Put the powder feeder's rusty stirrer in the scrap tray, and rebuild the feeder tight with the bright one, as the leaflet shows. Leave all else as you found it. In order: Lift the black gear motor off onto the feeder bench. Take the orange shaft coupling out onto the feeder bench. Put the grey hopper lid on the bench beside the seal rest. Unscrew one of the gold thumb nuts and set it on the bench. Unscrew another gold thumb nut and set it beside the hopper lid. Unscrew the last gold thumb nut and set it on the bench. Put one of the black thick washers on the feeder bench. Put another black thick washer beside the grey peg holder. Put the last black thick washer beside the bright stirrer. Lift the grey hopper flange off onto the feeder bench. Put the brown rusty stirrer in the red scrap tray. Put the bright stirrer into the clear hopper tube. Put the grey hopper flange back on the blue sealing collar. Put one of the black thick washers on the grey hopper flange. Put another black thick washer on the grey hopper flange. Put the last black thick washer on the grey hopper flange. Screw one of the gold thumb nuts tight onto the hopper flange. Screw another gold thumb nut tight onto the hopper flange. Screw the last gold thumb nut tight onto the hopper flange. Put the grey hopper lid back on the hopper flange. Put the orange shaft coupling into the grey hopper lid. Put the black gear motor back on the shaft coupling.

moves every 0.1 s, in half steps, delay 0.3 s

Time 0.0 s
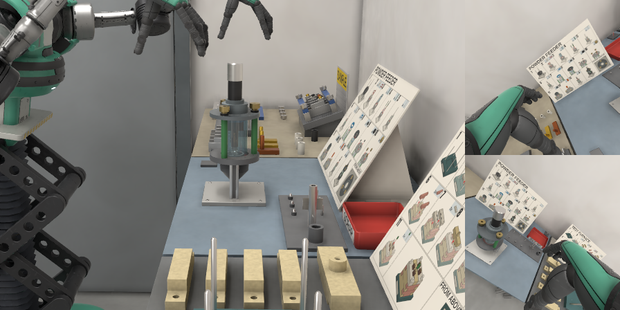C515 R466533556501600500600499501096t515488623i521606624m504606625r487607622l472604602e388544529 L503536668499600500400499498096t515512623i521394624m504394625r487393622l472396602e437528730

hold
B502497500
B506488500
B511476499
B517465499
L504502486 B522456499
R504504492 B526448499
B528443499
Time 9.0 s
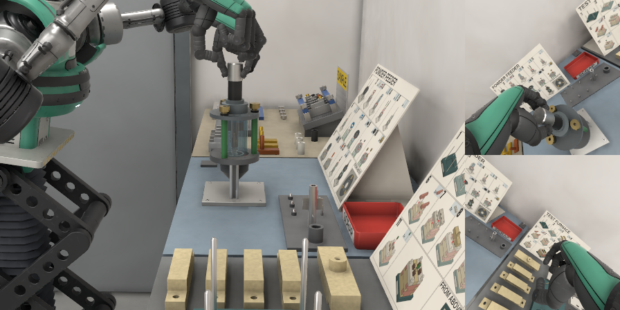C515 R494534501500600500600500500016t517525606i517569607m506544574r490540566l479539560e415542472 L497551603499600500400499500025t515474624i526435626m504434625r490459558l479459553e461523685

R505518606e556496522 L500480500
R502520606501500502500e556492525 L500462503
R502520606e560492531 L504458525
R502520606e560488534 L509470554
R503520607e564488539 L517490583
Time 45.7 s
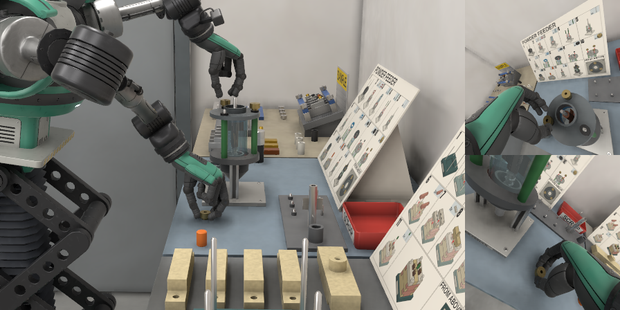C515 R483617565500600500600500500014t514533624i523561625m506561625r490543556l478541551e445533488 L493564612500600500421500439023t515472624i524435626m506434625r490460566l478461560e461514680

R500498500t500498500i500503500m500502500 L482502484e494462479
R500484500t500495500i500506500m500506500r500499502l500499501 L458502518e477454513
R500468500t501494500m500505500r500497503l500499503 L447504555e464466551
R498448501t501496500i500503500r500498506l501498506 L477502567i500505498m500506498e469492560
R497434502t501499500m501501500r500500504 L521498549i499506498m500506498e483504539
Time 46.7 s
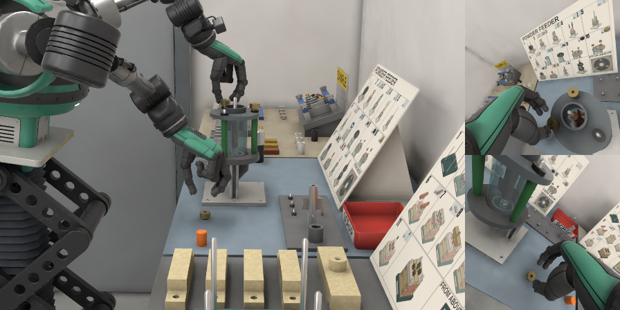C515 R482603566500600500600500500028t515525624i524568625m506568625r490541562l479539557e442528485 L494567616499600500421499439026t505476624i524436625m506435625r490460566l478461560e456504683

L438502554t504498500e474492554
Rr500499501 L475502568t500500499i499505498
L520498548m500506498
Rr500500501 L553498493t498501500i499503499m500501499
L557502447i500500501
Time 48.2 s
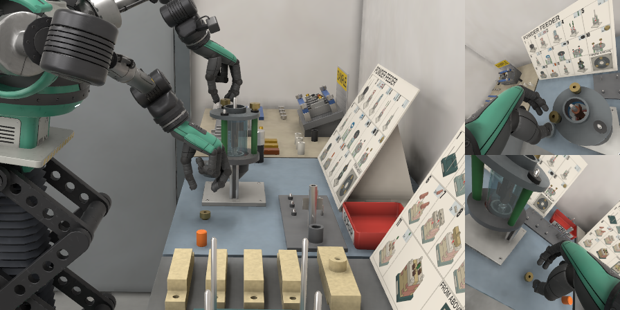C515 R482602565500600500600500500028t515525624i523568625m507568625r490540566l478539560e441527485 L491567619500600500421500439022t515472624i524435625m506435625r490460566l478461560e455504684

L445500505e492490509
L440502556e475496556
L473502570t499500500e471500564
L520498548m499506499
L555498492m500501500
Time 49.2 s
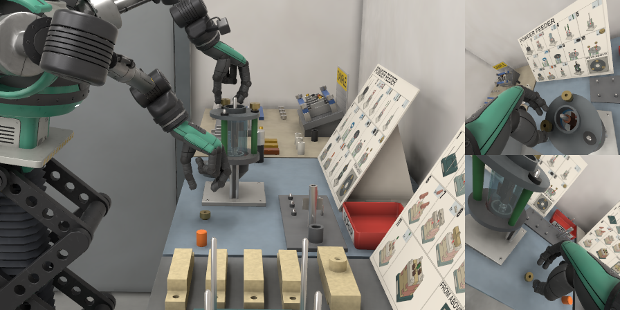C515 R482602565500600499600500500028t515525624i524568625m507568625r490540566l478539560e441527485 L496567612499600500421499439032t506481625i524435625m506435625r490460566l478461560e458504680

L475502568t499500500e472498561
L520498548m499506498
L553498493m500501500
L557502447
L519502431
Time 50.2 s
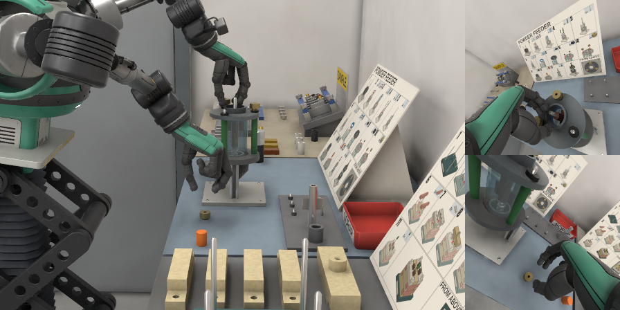C515 R483602565499600500600501500028t515525624i524568625m507568625r490540566l478539560e441527485 L493567608500600500421500438025t515472624i524429626m507434626r490460566l478461560e460504675

L555498492
L557502447
L519500431
L479496448t515491500e512490457
L445500505t506494500m500499500e492490509
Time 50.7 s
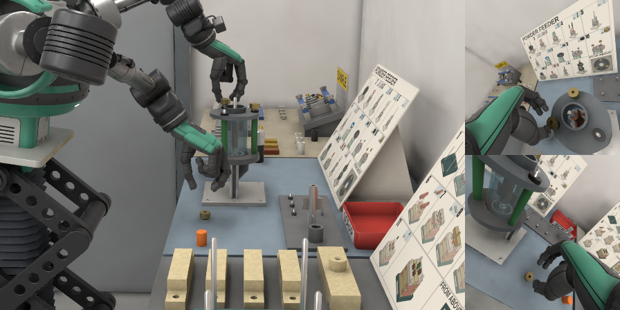C515 R482602565500600499600500500028t515525624i524568625m507568625r490540566l478539560e441527485 L494567616499600500421499439026t505476624i524435625m506435625r490460566l478461560e456504683

L434502552t501499500e475494553
L448504554t500494498i499508498m499507498r500500499l501500499
Lt500487496i498512497m499512496r500500497l501500497
Lt501484495i497516496m500509497
Li499509498r500500497l501500497
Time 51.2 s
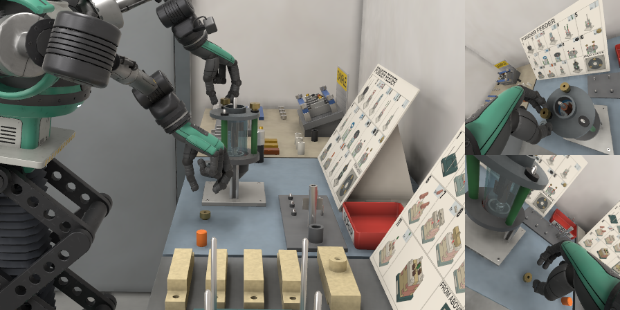C515 R483602565499600500600501500028t515525624i523568625m507568625r490540566l478539560e442527485 L487567614500600500421500439027t516472624i526427627m506432625r490460566l478461560e458503679

Lt499511504i501495502m500494503r500500502l500500502
Lt498515505i502490503r500500502l500500502
Rt500501500i500501500 L513498507i502488503
Rt501506499i500498500m500497499r500500499l501500499 L539498523i502490502r500500501l500500501
Rt500502500i500499500m500498500r499500500l501500500 L559498507
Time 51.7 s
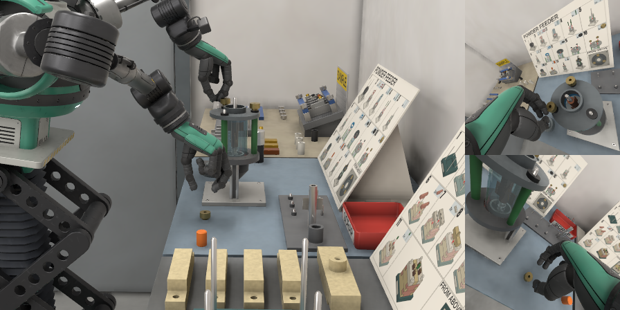C515 R482602565500600500600500500028t515525624i523568625m507568625r490540566l478539560e441527485 L485567615500600500421500438008t516463622i523441624m506438624r490460564l479461558e456503682

Rt500504499r500500499 L564500467t500501500i500501500
Rt501510498i500496499m500496499r500500498l500500498 L537500437i499504499e527496435
Rt500501500i500500501m500499500r501500500l500500501 L496496434t511493500
Rt501506499i500497500m500497499r500500499l500500499 L459498474t510489499
Rt499493502i500500501m500502501r500500501l500500501 L438502534t502497500
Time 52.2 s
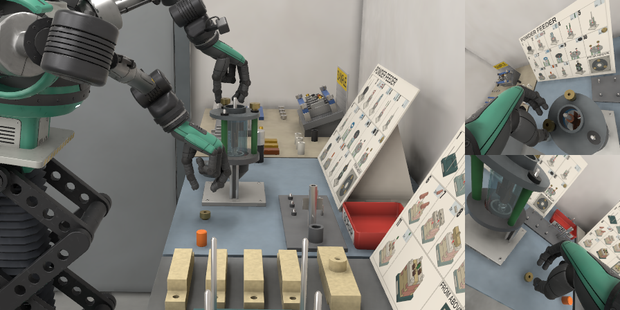C515 R482602565500600499600500500022t515529624i523567625m506566625r490540566l479539559e442527485 L495567614499600500421499439034t503482624i524431626m506435626r490460566l479461559e457505681

L458502569i500501500
Ri500501500 L499500567t499501500m499510497
Rt500498500 L539498523t499501500i499506499m500503499e494502512
L561500464e517496461
L540502435
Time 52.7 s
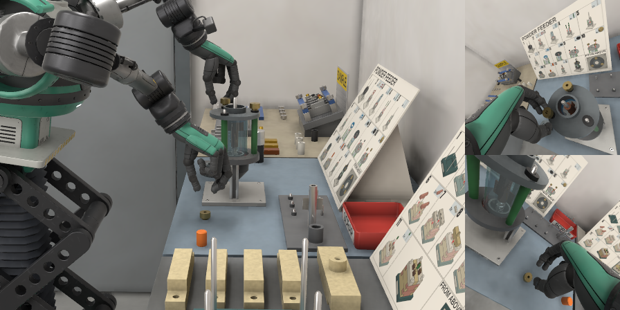C515 R483602565499600500600501500022t515529625i524566626m507566625r490540566l479539559e442527485 L488567616500600500421500439024t516471625i524432626m506433626r490460566l479461559e457504681

L499498434t510495500
L460498475t510490499
L436500535t503497499
L454502567t501500500
L499498562t499501501m499508498
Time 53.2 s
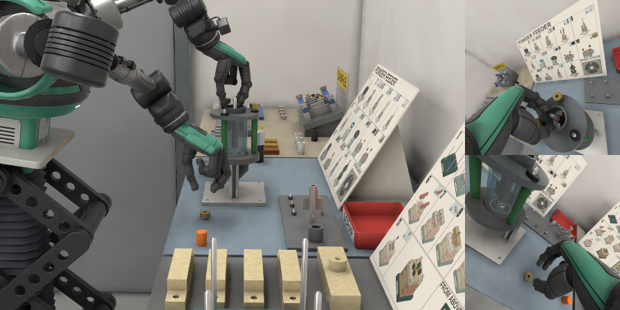C515 R483602565499600500600501500023t515528624i524566625m507566625r490540566l479539559e441527485 L494567608500600501421500439024t514473624i524432626m506435625r490460566l479461559e459504675

L539496520t499501500
L562500466t499500500m500500499e519498457
L540504435m500499500
L499498434m500499500
L459502477t507491499i500499500
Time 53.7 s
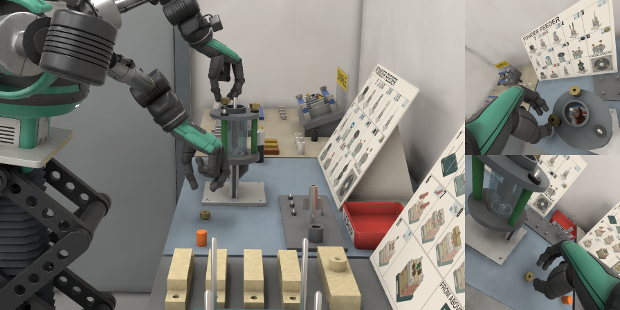C515 R482602565500600499600500500023t515528624i524566625m507566625r490540566l479539559e441527485 L493566617499600500421499439024t511474624i524435625m506435625r490460566l479461559e456505684

L437500537t502498500
L455500566i499506499
L499498562m499508498
L541498519i499506499m500503500e493498513
L562502466i500501500m500501500
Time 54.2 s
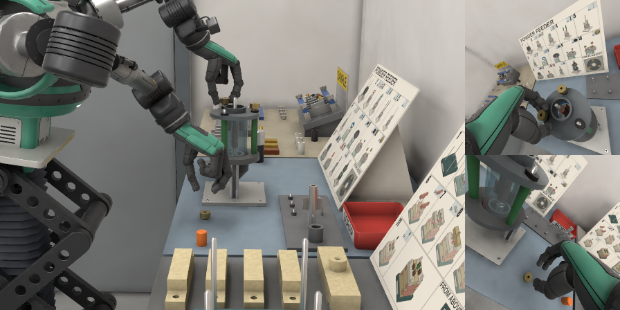C515 R483602565499600500600501500023t515528624i524566625m507566625r490540566l479539559e442527485 L489567613500600500421500439027t516471624i525430626m507430626r490460566l479461559e459504678

L545502441
L514500453i500499500m500499500
L485500484499508498500t505492499
L472500510499522498500
L476500521499534498500
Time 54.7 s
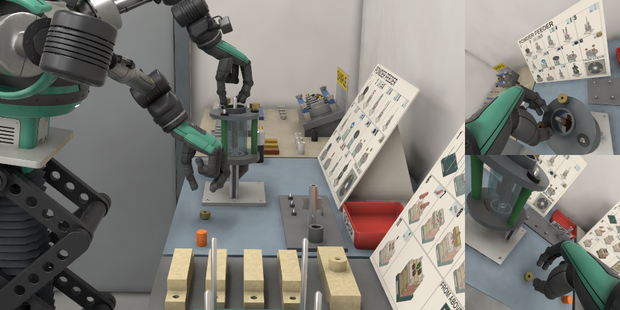C515 R482602565500600500600500500023t515528624i524566625m507566625r490540566l479539559e441527485 L497567611499600500421500439026t513476625i524435626m506435625r490460566l479461559e459505678

L482502519502538499500t500500499
L489500512500530500500t499501500
L495500504500516500500
hold
hold
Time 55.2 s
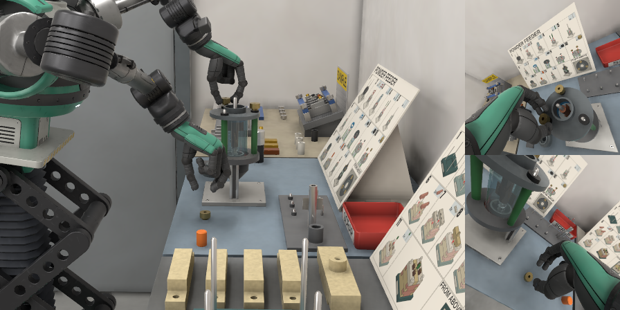C515 R482602565500600500600500500023t515528624i524566625m507566625r490540566l479539559e441527485 L492567613500600500409500459022t516471624i524434625m506434625r490460566l479461559e456505684

Lt500495500i500505500m500505500
hold
Li500505500m500505500
Lt500501500i500505500m500501500
Lt500495499i499502499m500503499
Lt501486496i499505498m500506497r500500498l500500498
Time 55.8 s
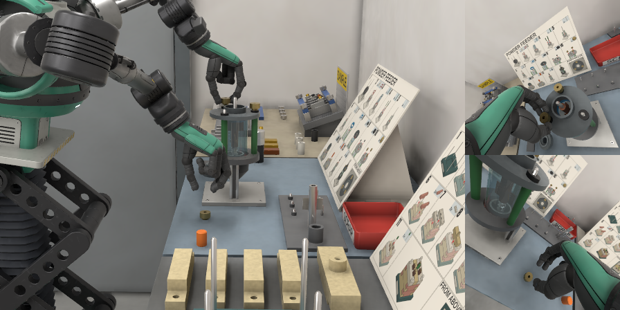C515 R482602565500600500600500500023t515528624i524566625m507566625r490540566l479539559e441527485 L491567613500600500407500463017t515470625i524438626m506437626r490460566l479461559e455506687

Lt502479493i498507497m499509496r500500497
Lt502479493i499509497m499509496l501500497
Li499510497m499510496r500500497
L501500502r500500497l501499498
L501498502500494500500l500500498
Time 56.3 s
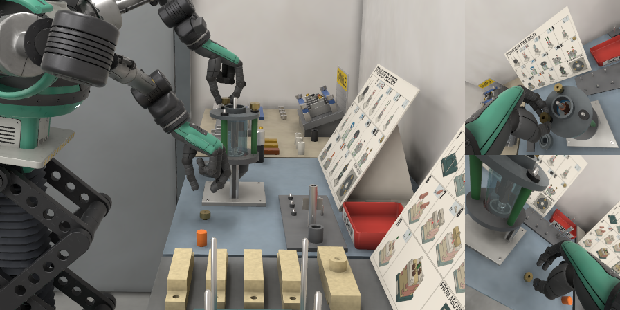C515 R482602565500600500600500500023t515528624i524566625m507566625r490540566l479539559e442527485 L491567613500600500407500463014t515468624i524440625m506439625r490460564l479461558e455506687

L501496502500482500500m500509496r500500497l500500498
L500496500500464500500e512488467
L500498500500442500500r499499497l500499498
L500498500500428500500e515468432
L500500500500424500500e503448423
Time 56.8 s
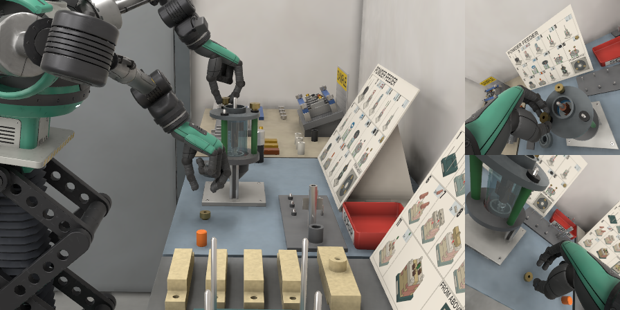C515 R482602565500600500600500500023t515528624i524566625m507566625r490540566l479539559e441527485 L491567613500600500409500458013t516468624i525441625m506440625r491460560l479461554e456505685

L500496500500432500500r500499499l500499498e492442432
L500494500500450500500e490458449
L500492500500468500500e491472466
L500494503500478500500t501480493i497509497r500499499e493480478
L500494500500484500500
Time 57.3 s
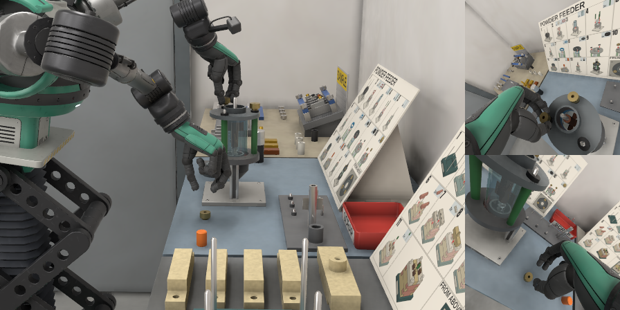C515 R482602565499600500600501500023t515528624i524566625m507566625r490540566l479539559e442527485 L491567613500600500448500415013t516468624i525441625m506440625r490459557l478459552e457496670

L500496500
hold
hold
L500478500e485478494
R501496502500502500500 L500458503501502502500e472460497
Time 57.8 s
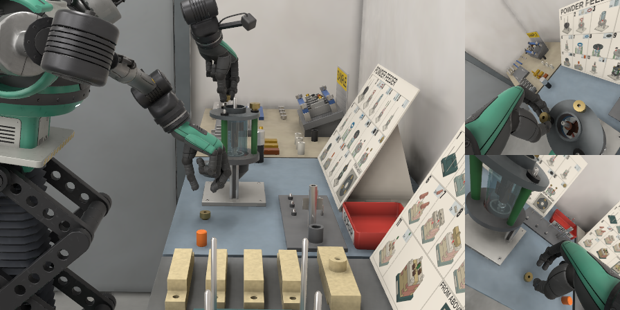C515 R482602565500600500600500500023t515528624i524566625m507566625r490540566l479539559e442527485 L492565613501600500466500406013t515468624i523440625m506439625r490458556l478459551e456492664

R505476503500510500500 L506452518500510500500e470464514
R509454508500520500500 L513464538500518500500
R506434511500530500500 L523484561500528500500
R502420512500536500500e522462528 L530502576500534500500
R499414508497538500500e525454534 L529516579501538502500
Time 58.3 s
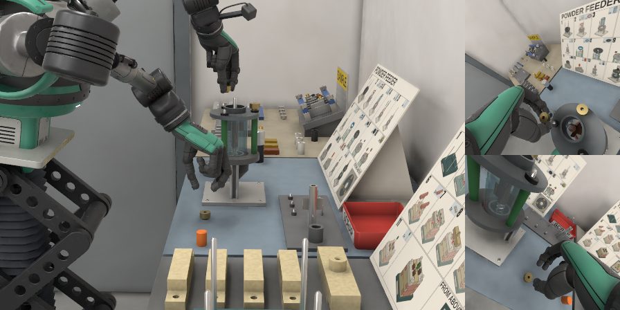C515 R483600565499600500600501497023t515528624i524566625m507566625r490540566l479539559e442526485 L492559614500600500463500407013t515468624i523440625m506439625r490458556l478459551e452486665

R501412507497540500500 L527522573500538500500e476530588
R502414509498540501500 L523532564502538499500e478538581
R506418513498540501500 L518542555502538499500e478538571
R513426520498540501500 L514556543502540499500e480538559
R518434529498540501500e529456559 L510566533500540500500
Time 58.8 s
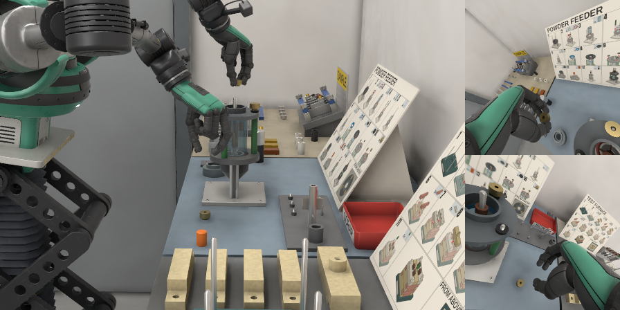C515 R484581567500600500594500467023t515528624i524566625m507566625r490540566l479539559e447517492 L499560632499600500438499422013t515468624i523440625m506439625r490458556l478459551e446489685

R524446537500538500500e523440571 L507576525500538500500e490558551
R529456543500538500500e516430582 L503584520500538500500e493576552
R535464551500540500500e515440590 L501586517500538500500e490584551
R542474559498540501500e523468597 L500588516500538500500e486576544
R548482564498540501500e529492597 L501588514499540498500e480572539
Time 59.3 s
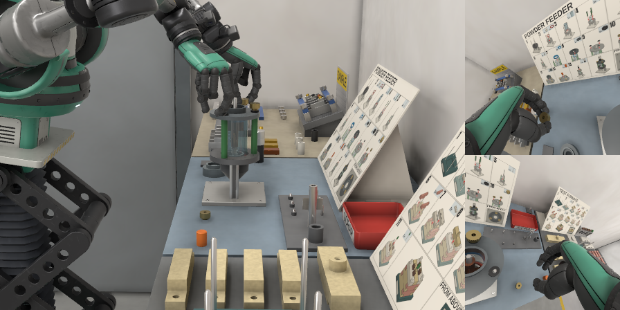C515 R487563573500600500577500436023t515528624i524566625m507566625r490540566l479539559e454505506 L502575642500600500414500448013t515468624i523440625m506439625r490458556l478459551e442501700

R552488566500538500500e528504600 L503586513499540498500e479572537
R552490569500538497500 L501586514499538498500e475566530
R549494568499538498500 L501584514500534500500e482554519
R544500559499534498500 L502572512498524501500e490540510
R534510547502528499500e512536573 L501560504497514500500e497536505
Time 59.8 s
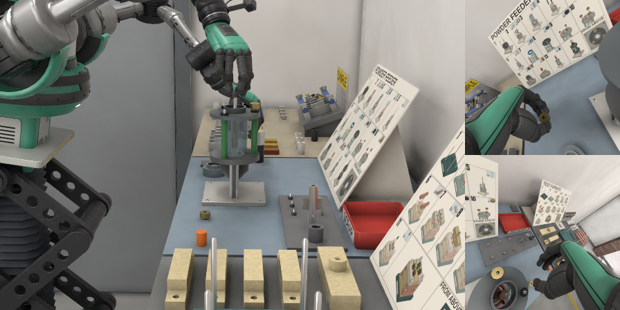C515 R498556588499600500550500413023t515528624i524566625m507566625r490540566l479539559e460497531 L503597646500600501402500481013t515468624i523440625m506439625r490458556l478459551e438520711

R521524527502518499500e514544540 L500550500499506498500
R510532510e514542512 L499540498
R503524500 L502522499
R499510498 L500508500
hold
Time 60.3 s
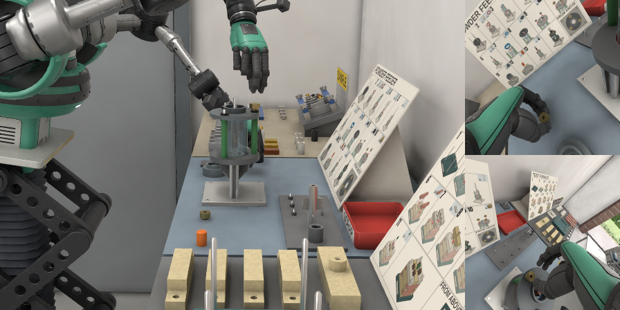C515 R508558602499600500524500403023t515528624i524566625m507566625r490540566l479539559e463505552 L503615649499600500400499500013t515468624i523440625m506439625r490458556l478459551e436531714

hold
R489510496e498490494 Lt501485495i499508497m500506497r500499500
R477520493e493480485 Lt500495499i500503499m500502499
R470522491e494480487 Lt500501500i500499500m500499500r500501500
R472520494500500500500e498492488 Lt500501500i500498500m500499500r500501500
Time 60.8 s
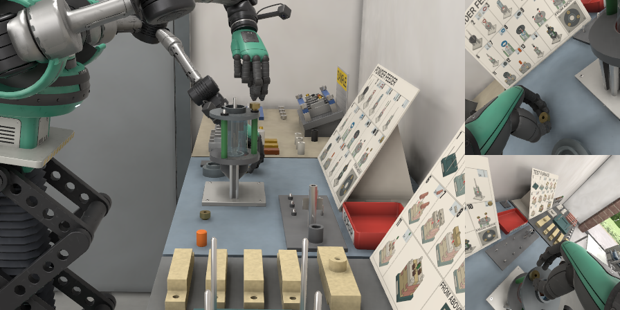C515 R508561602500600500524500403023t515528624i524566625m507566625r490540566l479539559e465508552 L503618649500600500400500500013t515468624i523440625m506439625r490458556l478459551e437532713

R479510509e497494502 Lt500502500i499498500m500499500
R491504525e501508520 L500498500t500502500i499498500m500498500
R533504532e505532539 L500484500t500506500i500494500m500494500r500500501l500501501
R573506524m500497499e509554544 L500466500m500494500r500502503l501502503
R568504492i501495499e512544508 L501450502t500503500m500496500r500501506l500502505
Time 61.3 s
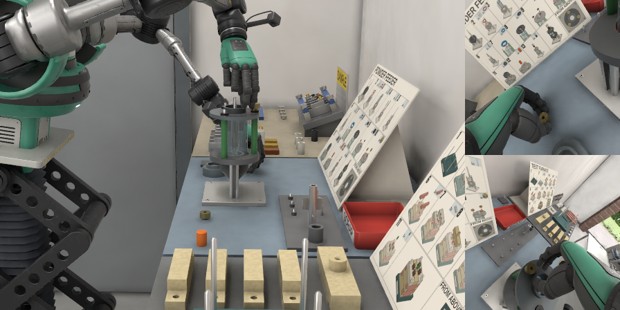C515 R502565601501600500524500403022t516529624i524566625m507566625r490540566l479539559e464505550 L503618649500600500400500500017t515470624i524438625m506437625r490458556l478459551e437532713

R532500460i500495499m500495499e506500462 L502436503m500499500
R471498451i500499500e495456443 L500442500r500500503l500500502e487488506
R428498468e489446450 L496456498r500500502l500499503e489494506
R429496508e491468495 L498474497r500500502e494492505
R460496540t489509499e495498532 Lr500500502
